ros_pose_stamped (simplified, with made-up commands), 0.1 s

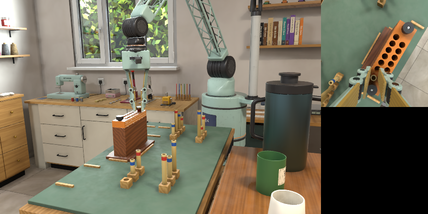R 753 195 206, 1 3 -100, 85 -53 0, 22. Base. Camera 1356 1271 453, -54 -81 -20, -83 56 -3
pose: {position: {x: 0.7530, y: 0.1950, z: 0.2056}, orientation: {x: -0.876, y: -0.483, z: -0.013, w: 0.010}}
gripper: {position: 0.0216}
base: {forward: 0.0000, left: 0.0000, turn_left: 0.000}

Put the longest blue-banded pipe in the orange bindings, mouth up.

pose: {position: {x: 0.7529, y: 0.1950, z: 0.2142}, orientation: {x: -0.875, y: -0.483, z: -0.015, w: 0.009}}
gripper: {position: 0.0298}
base: {forward: -0.0001, left: 0.0002, turn_left: 0.000}
